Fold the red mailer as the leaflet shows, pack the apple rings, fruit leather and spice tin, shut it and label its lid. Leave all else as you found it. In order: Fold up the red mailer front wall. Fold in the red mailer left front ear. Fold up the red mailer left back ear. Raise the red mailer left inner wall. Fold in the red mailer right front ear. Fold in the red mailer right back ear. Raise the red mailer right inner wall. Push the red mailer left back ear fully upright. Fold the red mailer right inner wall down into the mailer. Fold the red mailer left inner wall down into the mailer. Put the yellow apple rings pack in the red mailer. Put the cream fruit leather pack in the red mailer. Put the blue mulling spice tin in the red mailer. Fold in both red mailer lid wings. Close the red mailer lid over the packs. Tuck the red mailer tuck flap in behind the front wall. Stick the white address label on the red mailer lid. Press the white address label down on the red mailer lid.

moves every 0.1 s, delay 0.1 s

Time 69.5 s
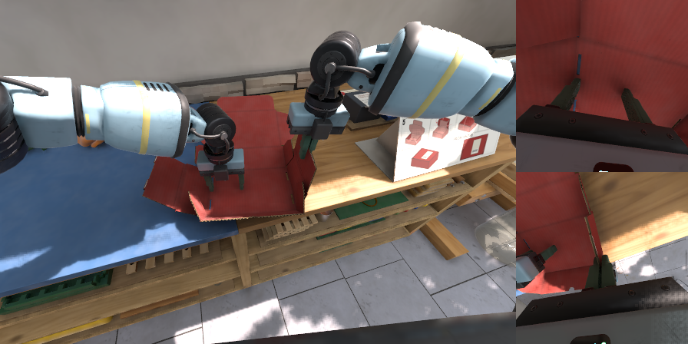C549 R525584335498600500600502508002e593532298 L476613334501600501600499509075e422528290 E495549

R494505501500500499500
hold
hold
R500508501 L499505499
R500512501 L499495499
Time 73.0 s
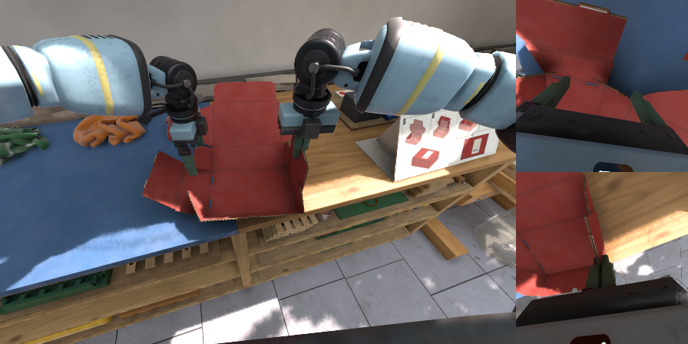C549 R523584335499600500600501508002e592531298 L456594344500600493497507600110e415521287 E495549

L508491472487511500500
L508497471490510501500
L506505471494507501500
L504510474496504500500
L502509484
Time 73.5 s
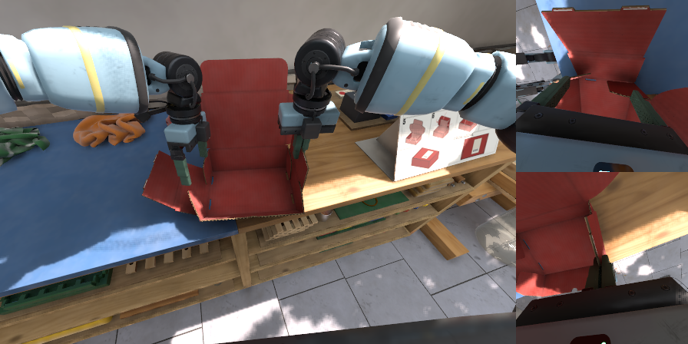C549 R523584335500600500600500508002e591531298 L459591330497598481511519598110e412518285 E495549

L501507494
hold
hold
L500510498502500500500
L500514497506499499500
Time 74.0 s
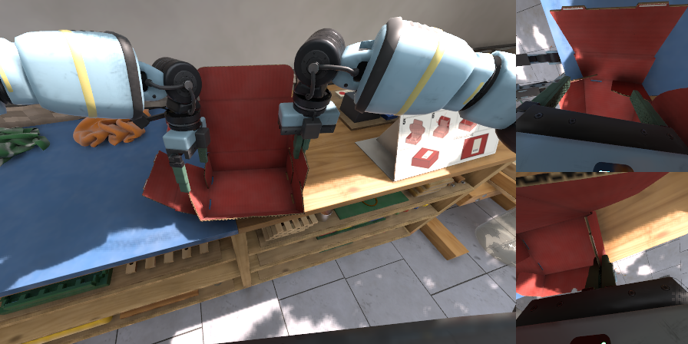C549 R523584335500600500600500508002e591531298 L460592328498599483511517598109e410517284 E495549

L499512498504500499500
L499509500
hold
hold
L503509505498496501478
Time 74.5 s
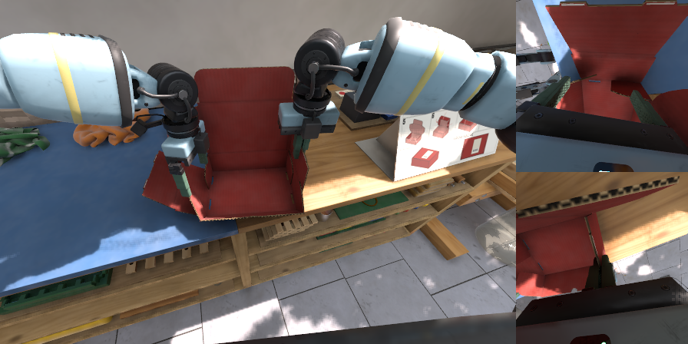C549 R523584335500600500600500508002e591531298 L460593328499599489511512599110e408516283 E495549

L505509510498494501500e513504506
L504510507498495500500
L502508502
L501508501498500500500
hold
hold
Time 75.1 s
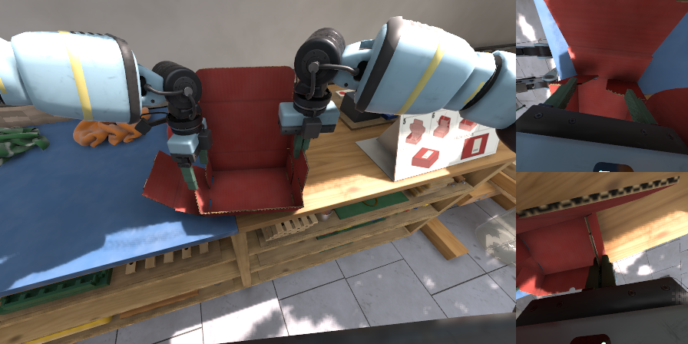C549 R523583335500600500600500508002e591531298 L461593330499599488505512599087e411516285 E495549

hold
L503510506503496500477
L505512510507493500500
L504512508505495500500
hold
L501508501500499500500
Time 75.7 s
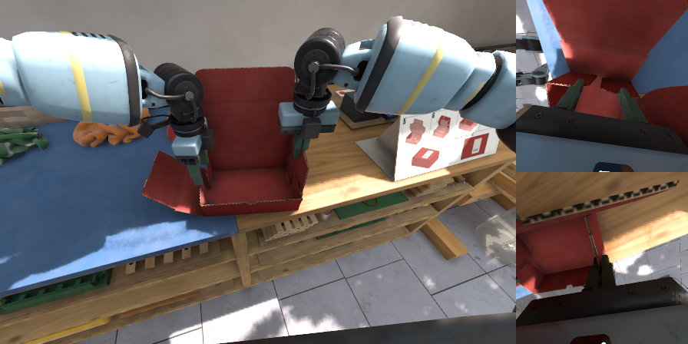C549 R523583335500600500600500508002e591531298 L462594333500600496498504600064e411516284 E495549

hold
hold
hold
L501509503503496500484
L502510504508492501500
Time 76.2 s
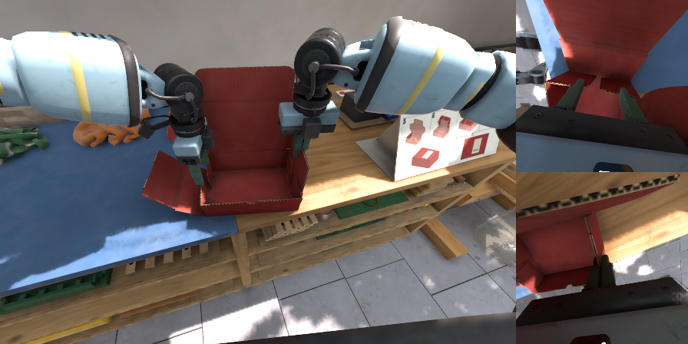C549 R523583335500600500600500508002e591531298 L463595333500600498495502600056e411515284 E495549

L503510504510490501500
L503509503509491501500
L502509502505494501500
hold
hold
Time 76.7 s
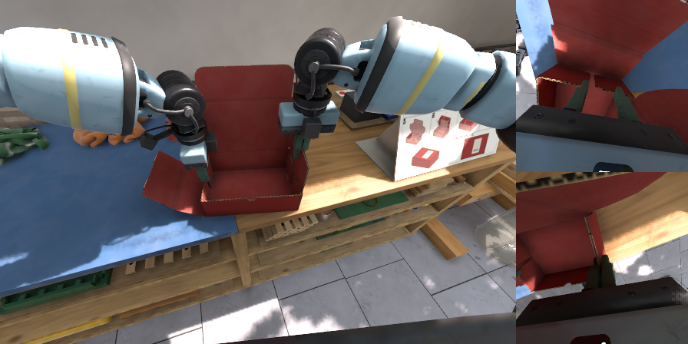C549 R523583335500600500600500508002e591531298 L464595335498599512483488598047e411511283 E495549

hold
R501517501499500501540
R501515501499500501540
R505502502500499501540
R512479502501499502537
R525475502500500505500
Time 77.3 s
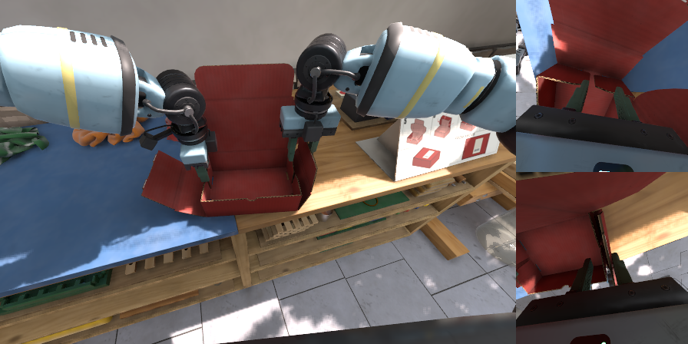C549 R526582335498600500600502509049e594531297 L464595334498599512483488598047e411511282 E495549

R538483503499500508500
R547492505499500511500e546503476
R550500504498500512500 Le498507502
R551505503498500512500
R550510501499500512500
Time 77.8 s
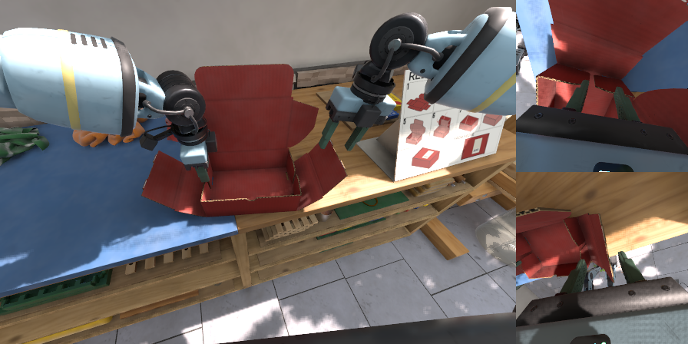C549 R550578337479598498597521509058e616534284 L464595335498599512483488598047e411512282 E495549

R550514500499500512500
R546516499499500511500
R529511500
R510504501500500502500
hold
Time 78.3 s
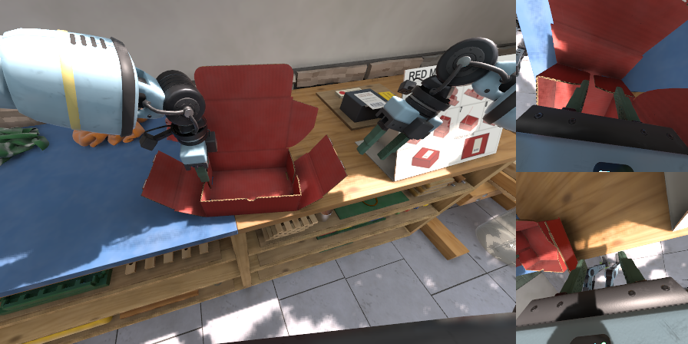C549 R568583337465593497593536509058e628540273 L464595335498599512483488598047e411512282 E495549

hold
hold
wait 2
R499500500
hold
hold
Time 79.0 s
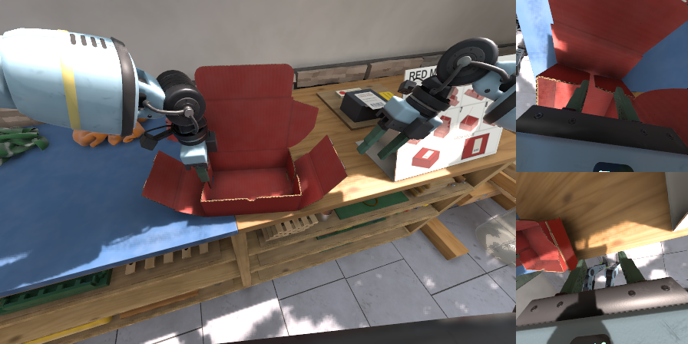C549 R568583336465594497593535509058e628540273 L464595335498599512483488598047e411512282 E495549

hold
R499521501499500502500
R497541501499500505500
R492548500499500508500e502517497
R486541499500500509500
R475527499500500510500
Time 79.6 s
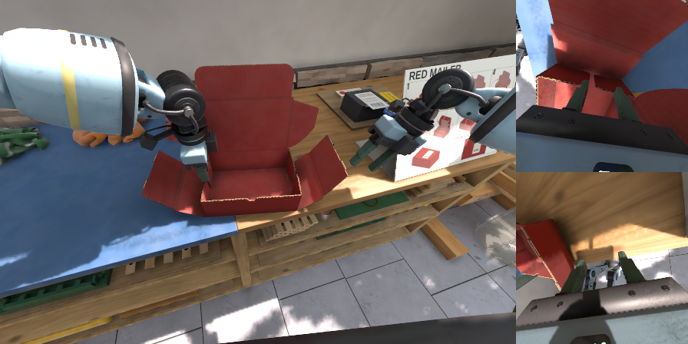C549 R565599336457590496590543508058e628547272 L464595334498599512483488598047e411512282 E495549

R466511498499500510500
R469490498500501504500
R476474499501501496500
R479468499501500491500
R478470499500500488500e483479519
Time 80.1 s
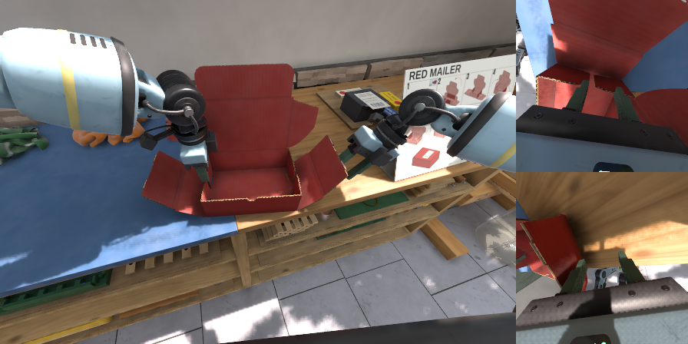C549 R551596335452588496588548508058e624546277 L464595335498599512483488598047e411512282 E495549

R475474499501500487500e479477521
R472477499501500486500
R469483498501500485500
R466489498501500483500
R466494499501500482500
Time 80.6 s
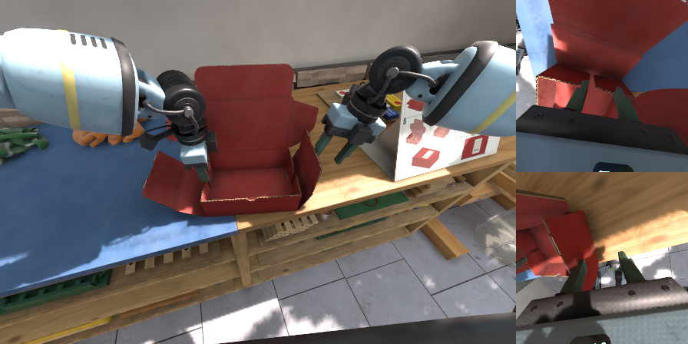C549 R536584334477597498597523508058e608535290 L464595335498599512483488598047e411512282 E495549

R467499499501500483500
R471507499501500488500
R476515499500499494500
R484522499500499498500
R490527500e492510504
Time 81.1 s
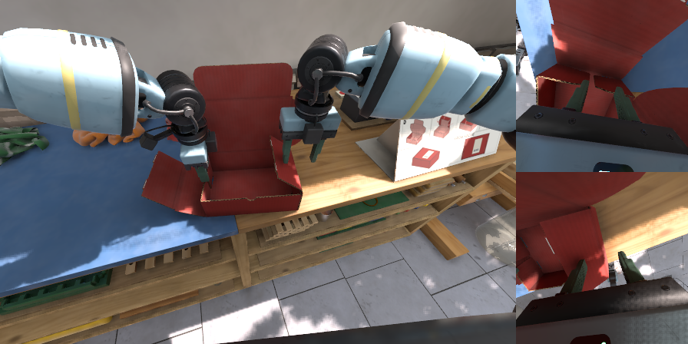C549 R522587333499600500600501509057e591533298 L464595335498599512483488598047e411512282 E495549

R495528500502500501500e500510501
R499528501505500500500e502509500
R501527503510500499500
R502526504514500498500
R504524504516501498500
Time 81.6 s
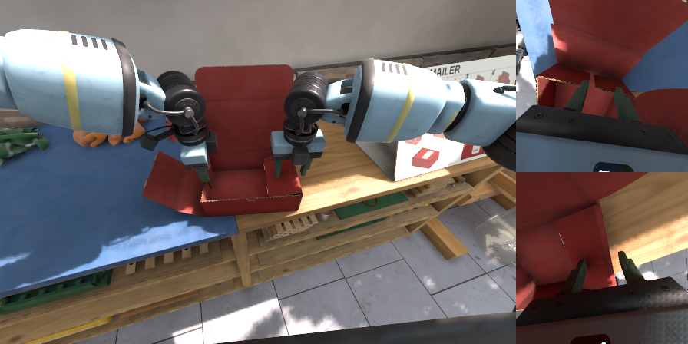C549 R520601333500599511600499509058e591538298 L464596335498599512483488598047e411512283 E495549

R506519506518501499500
R507514506519500500500
R507511505517499502500
R504507503510500502500
R502503502
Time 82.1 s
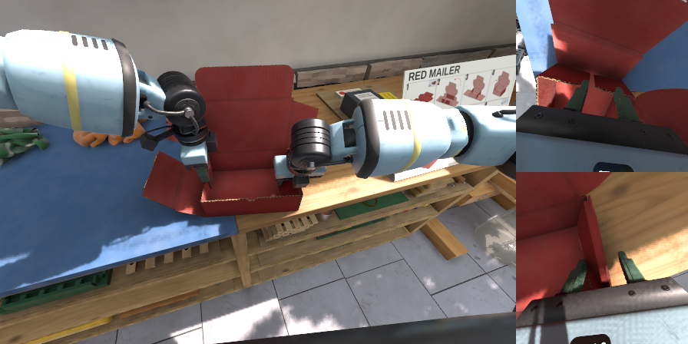C549 R523609335499591541600498508058e597541296 L464596335498599512483488598047e411512283 E495549

hold
hold
R500501501500499501460
R499501501500498503460
R500501501500499502460
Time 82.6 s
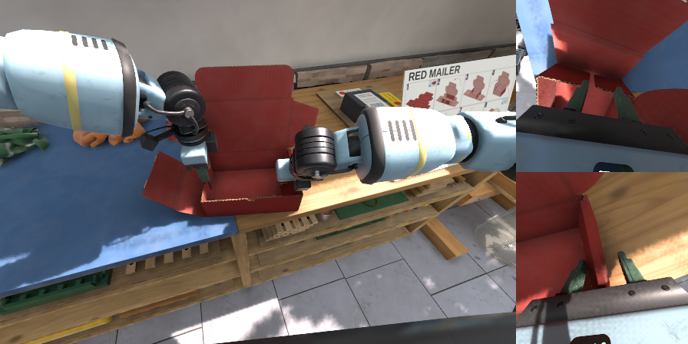C549 R522609336496591542600500509043e598541296 L464596335498599512483488598047e411512283 E495549

R501501501500500500466
hold
hold
hold
hold
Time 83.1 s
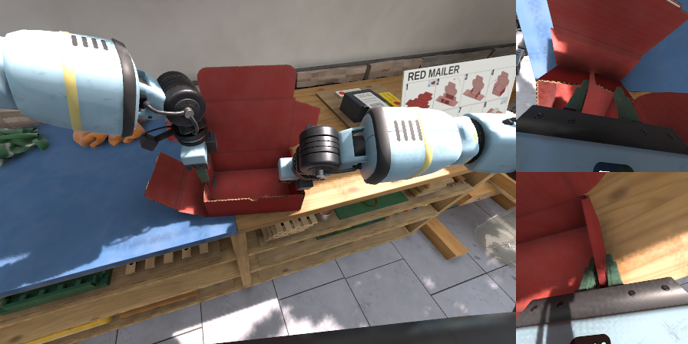C549 R523609336495591542600502508013e599541295 L464596335498599512483488598047e411512283 E495549

hold
hold
R497503500500499500495
hold
hold
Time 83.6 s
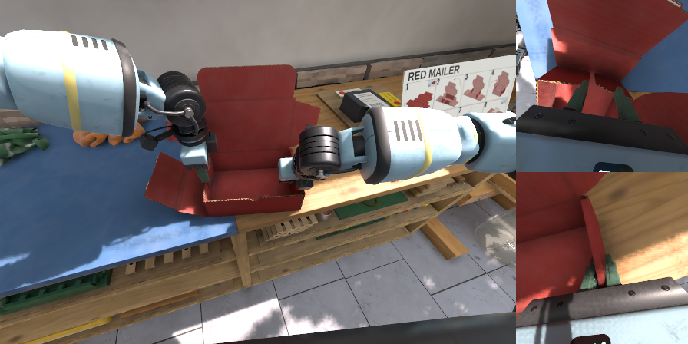C549 R523609336496591542600501509011e599541295 L464596335498599512483488598047e411512283 E495549

hold
hold
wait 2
R498508500
R501513500
R501518500
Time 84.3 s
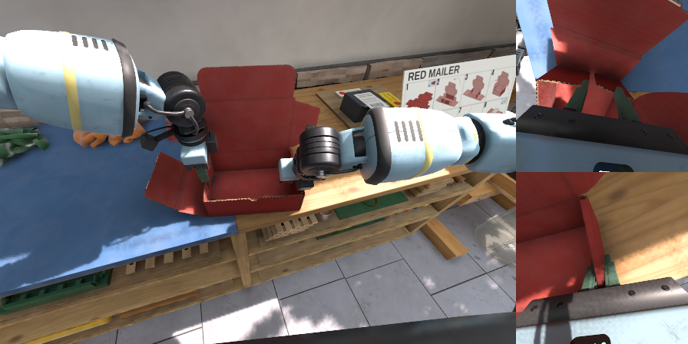C549 R524609336495590543600501509009e600542295 L464596335498599512483488598047e411512283 E495549

R501523500
R501522500
R502523500
R502523500
hold
